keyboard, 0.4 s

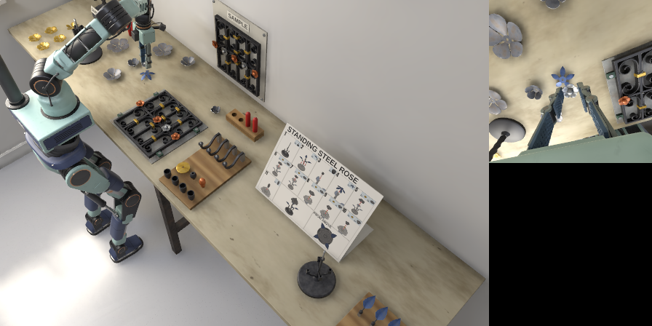R -450 1365 1610, -12 99 -6, 57 1 -82, 34. Base. Camera 1468, 0 80 60, 100 0 0

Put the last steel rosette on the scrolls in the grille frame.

> d15 f2 s106 q3 x34
